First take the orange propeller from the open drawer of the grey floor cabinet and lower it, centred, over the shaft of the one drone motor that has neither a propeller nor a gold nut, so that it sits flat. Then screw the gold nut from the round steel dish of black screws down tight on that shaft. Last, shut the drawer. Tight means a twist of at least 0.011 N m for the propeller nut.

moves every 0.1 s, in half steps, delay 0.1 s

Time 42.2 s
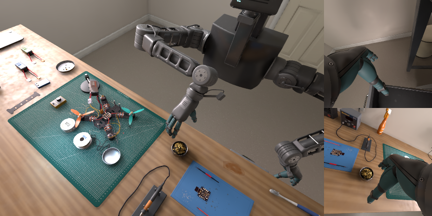C551 R530653346511599493419505441096t515488623i521606624m504606625r487607622e488610437 L655719315485598489402487516096t515512623i521394624m504394625r487393622e713629352

hold
Lm500502500
Li498500500m500519499r500511501
Li496500500m500544485r500542494
Li495500500m502555462r502563467
Lm502541456r503551448
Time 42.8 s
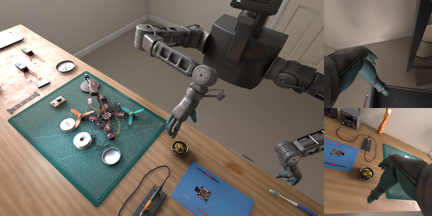C551 R530653346511599493419505441096t515488623i521606624m504606625r487607622e488610437 L655719315485598489402487516080t515512623i517394624m504439609r488437614e713629352

Li498500500m502518469r503524456
Lr501504478
Lm500501494r500501493
Lm500500495r500499496
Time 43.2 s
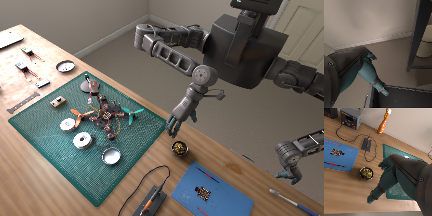C551 R530653346511599493419505441096t515488623i521606624m504606625r487607622e488610437 L655719315485598489402487516071t515512623i516395624m506457578r490461569e713629352

Rm500498500 Lr500499497
Ri498500500m500481499r500489501
Ri496500500m500456485r500458494
Ri495500500m502445462r502437467
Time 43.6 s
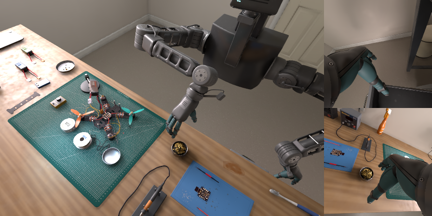C551 R530653346511599493419505441096t515488623i520606624m504594625r487600622e488610437 L655719315485598489402487516071t515512623i516395624m506456574r490460566e713629352

Rm502459456r503449447
Ri498500500m502482469r502478457
Rr501496479
Rm500499494r500499493
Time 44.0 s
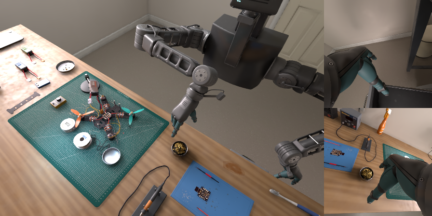C551 R530653346511599493419505441071t515488623i516605624m506544580r490540572e488610437 L655719315485598489402487516071t515512623i516395624m506456574r490460566e713629352

Rt500501500i500499500m500500495r500500495 Lt500499500i500501500
R493492510498502501500t500512501i500489501 L496502502500504500500t500488501i500511501
R484480523497504503500t500514501i500488501 L492506506499512498500t500488501i500512501
R468462542496506506500t500513499i499485495 L484514509500522496500t500487499i500515495
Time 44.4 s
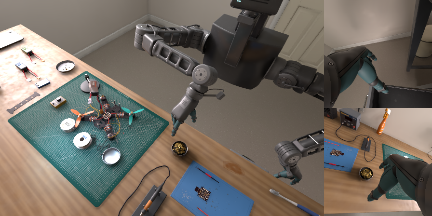C551 R529651348510599492418504442057t515498624i516595625m506544574r490540566e487609439 L655719315485598490403487519057t515503624i516404625m506456574r490460566e713630353

R457448561492510508500t500511493i500486488 L476520515500532496500t500489493i500514487
R447442574491512509500t501513485i501487483 L472522517500538496500t500487486i500514484
R443444578491512510500t500511485i501490488 L472522517499540494500t501489484i501511488
R437452576491512510500t501511489i501490494 L474522516499540494500t501488489i501510495
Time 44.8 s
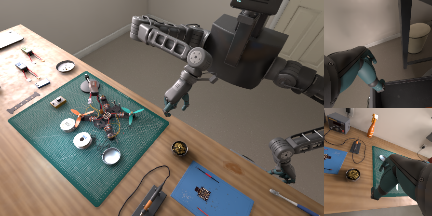C551 R518640362503599486414495449032t516514611i516577609m506544574r490540566e481606453 L650723318487599493410491542032t516487612i516423609m506456574r490460566e714640355

R432462574491514510500t501514495i501490499 L472522517498540495500t501488495i501509499
R426476574491514510500t502515498i502488500 L472522517498540495500t501490498i501505499
R421486574491514510500t501509499i501495500 L472522517499538494500t501491499i501505499
R417494574491514510500i500495500 L472522515500538496500t500501499
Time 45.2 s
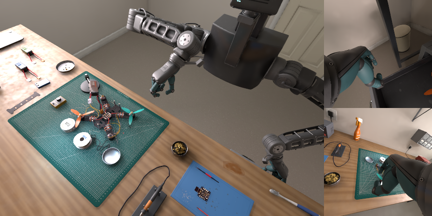C551 R503634376494598479411486457010t517529606i518565608m506544574r490540566e476607472 L644728322489599496425494565015t517474606i517431607m506457574r490460566e714648357

R416496572491514510500t500501500i500496500 L471522513500538496500t500497498i502509497m500500498r500500497
R417498569491512510500t499496500i500496499 L468520512499540494500t500501500i500502500m500500501r500500499
R418498571492512512500t500505497i502488495m500500498r500500497 L464520507499540494500t500498501m500500501r500500501
R418498571492514512500t500502499i500497499m500500501r500500499 L456520504499538494500t500499500i499501501m500500501r500500501
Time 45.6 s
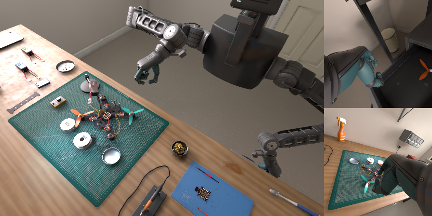C551 R486634390485595474409477467008t517529606i518560607m506543573r490540566e474614492 L638732324493600499445497584012t517473606i518436607m506457574r490460565e713654358

R417498569490514511500t501510496i501492496m500500499r500500498 L450520496498538496500t501491497i502510497m500500497r500500498
R417498569490512511500t500500501i499505502m500500501r500500502 L445518494498538496500t500499500i500500501m500499500r500500501e477528488
R419498569491512510500t500499502i499505502 L445518489500538496500i499496501m500500501r500500501e469500465
R422498567491512510500 L444518487500536496500t500503502e462488453
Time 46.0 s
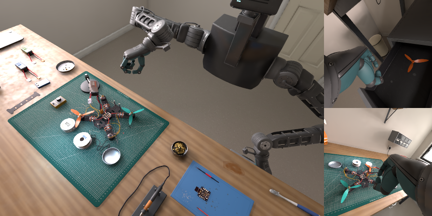C551 R469633405476592469408468477002t517534605i518559607m506543574r490540566e478622510 L627736324496600500470499595008t517470606i518438607m506456574r490460566e709660356

R425498562491512510500 L448520486500534496500e462482453
R426498561491512510500 L448526486500532496500e457490458
R429498562491512509500 L444540477500528496500e450498456
R427500563491512509500 L439556466499524498500e437508456
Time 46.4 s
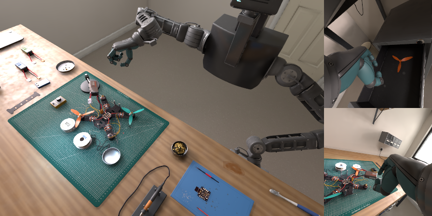C551 R453632417467588466409461486005t517533607i518562608m506543574r490540566e484629524 L616741320499600500492500600010t517471607i517435608m506457574r490460566e700659347

R423498564491512510500 L441570456499516498500e430518461
R420498566491514510500 L450580452e430528470
R418498571491514510500 L459576457e436532480
R416500572490514511500e537530540 L469562464e449528488
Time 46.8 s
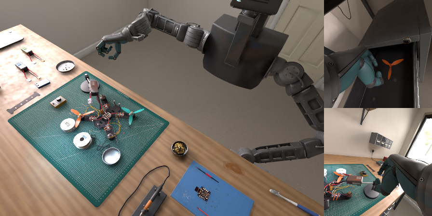C551 R437632430458583464411454497005t517533607i518562608m506543574r490540566e491634535 L606756311501600500499500600010t517471607i517435608m506457574r490460566e686664340

R418498571490512511500e535528535 L475546474e462522493
R422500567490512511500 L482536479
R448500545 L491520489
R478500519497504503500 L496508495
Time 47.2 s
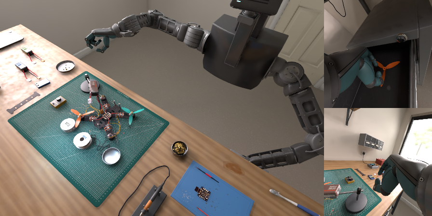C551 R421632443450578463415448507005t517533607i518562608m506543574r490540566e498638541 L601764307500600500499500600010t517471607i517435608m506457574r490460566e679667339

R498498501
hold
hold
L497506497
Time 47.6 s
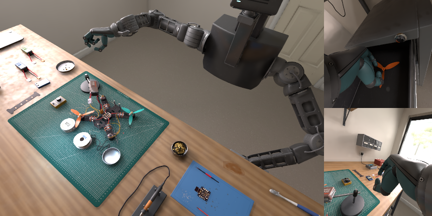C551 R421631443449578462415448507005t517533607i518562608m506543574r490540566e498638541 L601764306500600500499500600010t517471607i517435608m506457574r490460566e679668339

L495516493
L489528490500502500500e479506496
L486534489e472506495
L486530489500502500500e472506495
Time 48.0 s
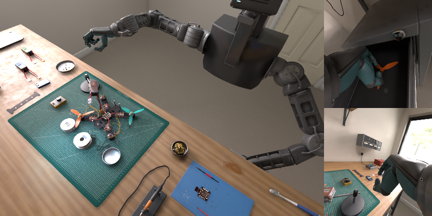C551 R421631443449578462415448507005t517533607i518562608m506543574r490540566e498638541 L600769305500600500500500600010t517471607i517435608m506457574r490460566e675669339

L490526491500502500500e479508498
L496520495e486506498
R500500500 L497516497e488504499
L499512498e491502500
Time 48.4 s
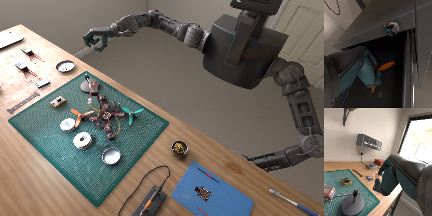C551 R421631443449578462415448507005t517533607i518562608m506543574r490540566e498638541 L598773303500600500501500600010t517471607i517435608m506457574r490460566e672670338

L499510498e493500499
L500508500
L500506500
L500504500
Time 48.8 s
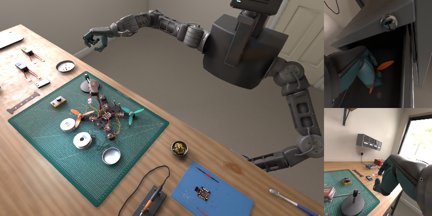C551 R421631443449578462415448507005t517533607i518562608m506543574r490540566e498638541 L598775303500600500501500600010t517471607i517435608m506457574r490460566e671671338

hold
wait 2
L500502500
L500504500
hold
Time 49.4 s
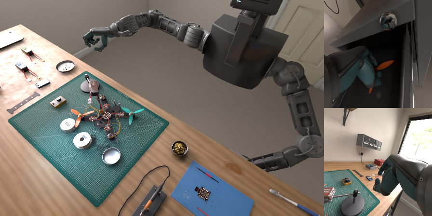C551 R421631443449578462415448507005t517533607i518562608m506543574r490540566e498638541 L598776303500600500501500600010t517471607i517435608m506457574r490460566e670671338

hold
L500504500
L500506500
Li500500501
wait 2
L504504500
L509502500t500495500i500504501e503492497
L509502500
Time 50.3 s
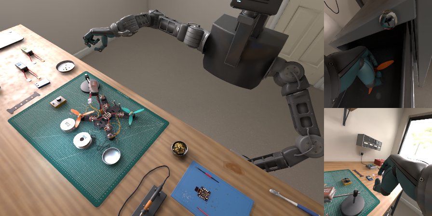C551 R421631443449578462415448507005t517533607i518562608m506543574r490540566e498638541 L598776303500600500501500600009t518471606i518436607m506457574r490460566e670671338

Li500504500
Lt500498500i501505500
hold
Lt500498500i500504500
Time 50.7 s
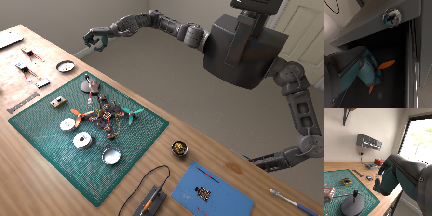C551 R421631443449578462415448507005t517533607i518562608m506543574r490540566e498638541 L599776303500600500501500600002t517466606i518441607m506457574r490460566e671670338

Lt500501500i499500500
Lt500500499i500501499m500500499r500500499
Li500502499m500500497r500500497
L501502502t500498499
